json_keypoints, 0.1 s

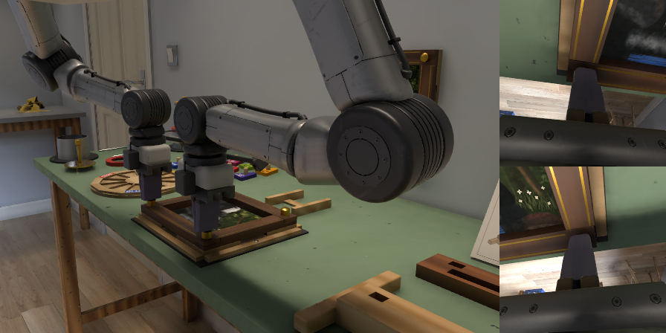R 123 -97 61, -1 0 -100, -41 -91 0, 0. L 210 97 61, 0 0 -100, -41 -91 0, 0. Base. Camera -458 -497 325, 85 47 -23, 48 -88 0
{"right": {"points": [124.1, -97.3, 180.7, 127.3, -88.2, 60.7, 119.0, -106.4, 60.7]}, "left": {"points": [210.4, 96.6, 180.7, 206.3, 87.5, 60.7, 214.5, 105.7, 60.7]}, "base": [0.0, 0.0, 0.000]}

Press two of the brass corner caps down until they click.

{"right": {"points": [125.6, -97.6, 181.7, 128.7, -88.5, 61.7, 120.4, -106.8, 61.8]}, "left": {"points": [211.6, 96.3, 181.7, 207.6, 87.1, 61.7, 215.9, 105.3, 61.7]}, "base": [0.0, 0.1, 0.000]}
